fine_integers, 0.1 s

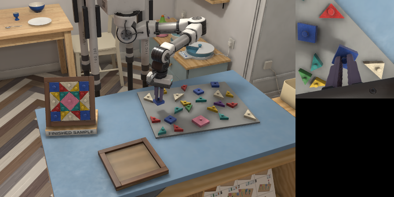R 616 18 83, -1 0 -100, -67 -75 0, 11. Base. Camera 1810 -553 936, -77 33 -54, 39 92 1
61584,1770,8322,29355,-11184,-165,1072,0,0,0

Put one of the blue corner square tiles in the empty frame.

66289,-2095,8422,29167,-11847,-74,0,-23,16,0
